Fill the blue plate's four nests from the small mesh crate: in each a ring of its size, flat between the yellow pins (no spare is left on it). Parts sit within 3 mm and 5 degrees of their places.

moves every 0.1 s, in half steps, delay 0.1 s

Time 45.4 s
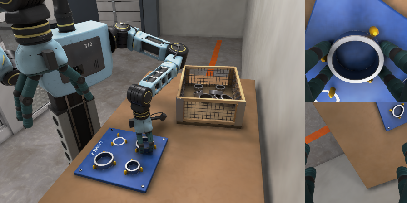C532 R447560348500600500571500570112t519434631i519566631m481566631r481434631e378525374 L485651417500600501519501402060t519537630i519461631m481462631r481537631e521588483

Lt499508501i500493500m500493500r500508500
Lt499505500i500496500m500496500r500505500
Lt499501500i500499500
L500488503t500499500i500501500
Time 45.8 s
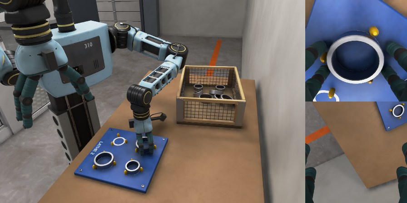C532 R447560348500600500571500570112t519434631i519566631m481566631r481434631e378525374 L484652417500600501519501402074t519545631i519455631m481456631r481544631e521588483

L501468504e506480500
L509444514499502501500
L520422531497506500500
L536412555496510499500
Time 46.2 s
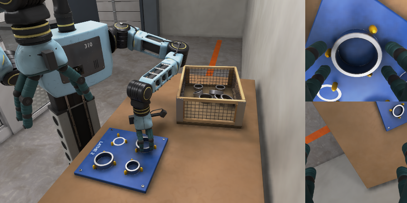C532 R447560348500600500571500570112t519434631i519566631m481566631r481434631e378525374 L486645419500600501518501402072t519544631i519456631m481456631r481544631e523584485

L550408578494512497500
L563412596493514496500
L568418604493516496500
L571422610491518494500
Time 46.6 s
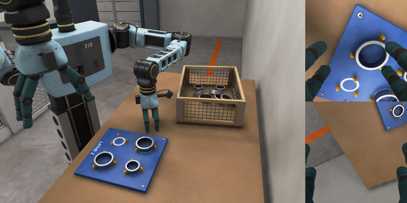C532 R447560348500600500571500570112t519434631i519566631m481566631r481434631e378525374 L493632429501600496512496401072t519544631i519456631m481456631r481544631e527578497

L573426611491518494500
L574430613493518493500
L574434616493518493500
L576442617493520493500
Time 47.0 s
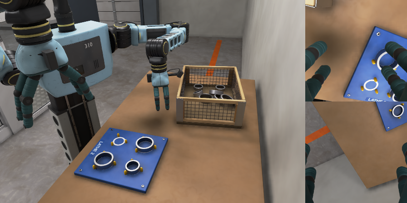C532 R447560349500600500571500570112t519434631i519566631m481566631r481434631e378525374 L505620447504599490502490401072t519544631i519456631m481456631r481544631e528573521

L578450620493520493500
L580460621493520493500
L581472625491520492500
L583484627493520490500
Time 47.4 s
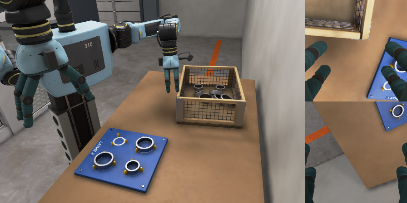C532 R447560349500600500571500570112t519434631i519566631m481566631r481434631e378525374 L518612466506599485491485402072t519544631i519456631m481456631r481544631e518569547

L581496628493520490500e386492607
L581506625491520489500e386502590
L580516624491518489500
L580524624491518489500
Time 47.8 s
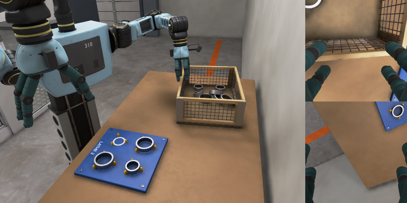C532 R447560349500600500571500570112t519434631i519566631m481566631r481434631e378525374 L531612486509597478478481404072t519544631i519456631m481456631r481544631e500567566

L578526623491518489500
L574524616494518489500
L567522606494516489500e453508519
L557520590496514490500e469510511
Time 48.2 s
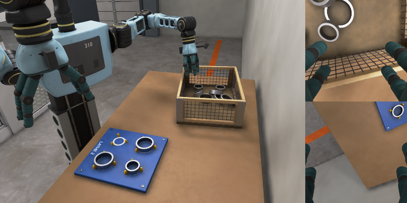C532 R447560349500600500571500570112t519434631i519566631m481566631r481434631e378525374 L544616505512595473468477408072t519544631i519456631m481456631r481544631e485567574

L547516575497512492500e482514507
L534512554497508494500e487506504
hold
hold
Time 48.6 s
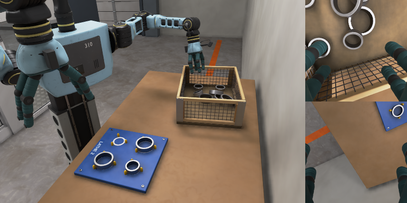C532 R447560349500600500571500570112t519434631i519566631m481566631r481434631e378525374 L552619516513594469461476411072t519544631i519456631m481456631r481544631e481569575

hold
L497498500501500499500
hold
L497502500t500495500i500505500m500505500r500495500
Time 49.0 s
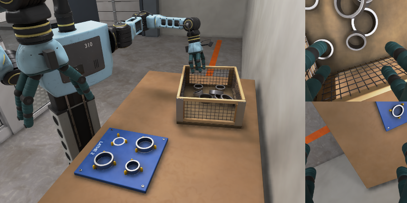C532 R447560349500600500571500570112t519434631i519566631m481566631r481434631e378525374 L553619517514594469461477411072t519544631i519456631m481456631r481544631e481569575

L493518496501508496500
L489540492504514493500t500495500i500505500r500495500
L484562485506522489500t500495500i500505500m500505500r500495500
L484578482507524487500t500495500i500505500m500505500r500495500
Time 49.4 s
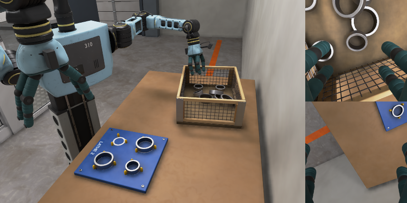C532 R447560349500600500571500570112t519434631i519566631m481566631r481434631e378525374 L552624516515594470455480413061t519538631i519461631m481461631r481539631e480569576

L486584480507522487500i500505500m500505500e511504497
L491582480506518491500t500492499i500512499m500512499r500488499e520504494
L497574480504512493500t500499500i500501500m500501500r500499500e527508493
L501564482i500499500m500499500r500501500
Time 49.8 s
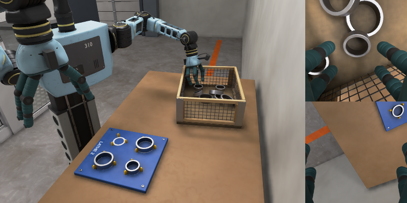C532 R447560349500600500571500570112t519434631i519566631m481566631r481434631e378525374 L551636513517594472445485418047t519532631i519468631m481468631r481532631e482569575

L504554484m500497500r500503500
L504544487i500498500
L504536490
L503526492
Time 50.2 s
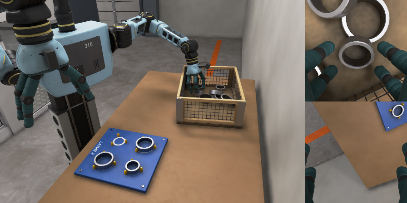C532 R447560349500600500571500570112t519434631i519566631m481566631r481434631e378525374 L552645511517594472443486419052t519534631i519466631m481466631r481534631e486569573

L501516496
hold
hold
hold
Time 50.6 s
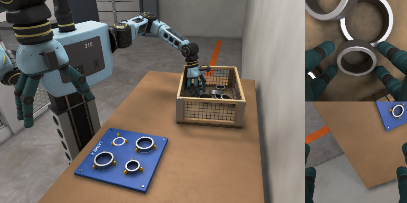C532 R447560349500600500571500570112t519434631i519566631m481566631r481434631e378525374 L552648510518594472443486419052t519534631i519466631m481466631r481534631e488570573

hold
hold
hold
L496498499
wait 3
Lt500494500i500506500m500506500r500494500
Lt500497500i500504500m500504500r500496500
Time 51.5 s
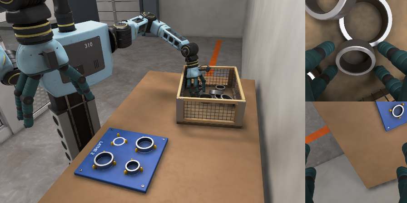C532 R447560349500600500571500570112t519434631i519566631m481566631r481434631e378525374 L552648510518594472443486419052t519534631i519466631m481466631r481534631e488569573

Lt500487497i500520496m500520496r500480496
Lt500495500i500505500m500505500r500495500
Lt500496500i500500501m500499500r500500501
Lt500492499i500514497m500513497r500485497
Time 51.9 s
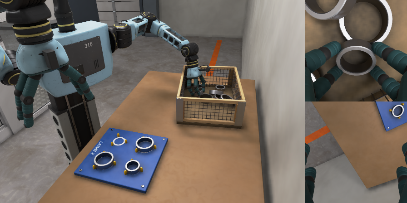C532 R447560349500600500571500570112t519434631i519566631m481566631r481434631e378525374 L552648510518594472443486419037t519526630i519473630m481474630r481527630e488569573

Lt500480493i500532487m500532487r500467487
Lt500475489i500541479m500541479r500460479
L497496500t500481493i500533485m500533486r500467485
L496486504
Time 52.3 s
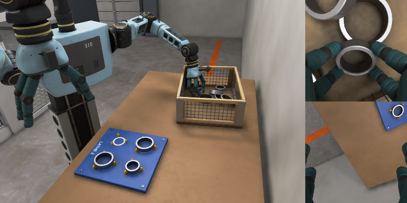C532 R447560349500600500571500570112t519434631i519566631m481566631r481434631e378525374 L552648510518594472443486419032t519524630i519475630m481476630r481525631e488569573

L493472507m500531486
L489448511501502501500
L486426511503502503500e473500510
L482400502511500508500t498481493i500535484m500533485r500466484e492500506
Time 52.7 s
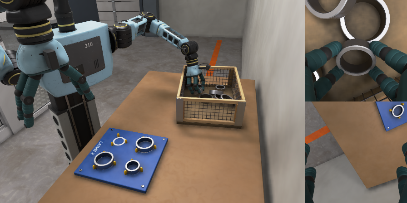C532 R448560349500600500571500570112t519434631i519566631m481566631r481434631e378525374 L551645510518594472443486419032t520523630i519475630m481476630r481524630e486569573

L480384489520500511500t498478491i500539480m500537481r500462480
L480376477527500515500t498475490i500542477m500541478r500459477
L480380472530500518500t499474489i500543475m500542476r500458476
L480394472527500518500
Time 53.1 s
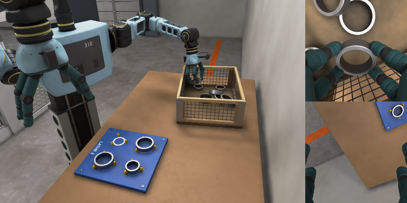C532 R447560349500600500571500570112t519434631i519566631m481566631r481434631e378524374 L549628510513597480444490418032t520523630i519475630m481476630r481524630e486568573

L483412477523500514500
L489442486516500510500i500542476m500541477
hold
Lt498475489i501541477m501540477
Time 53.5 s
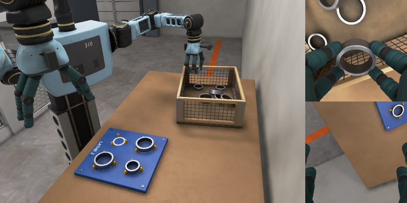C532 R448560349500600500571500570112t519434631i519566631m481566631r481434631e378524374 L546613506505600493444497417031t520523630i519475630m481477630r481524630e495567569

L496496499m501540478r501459477
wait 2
Lt498476490i501541478m501540478r501460478
L494498497
L483498480500502500500
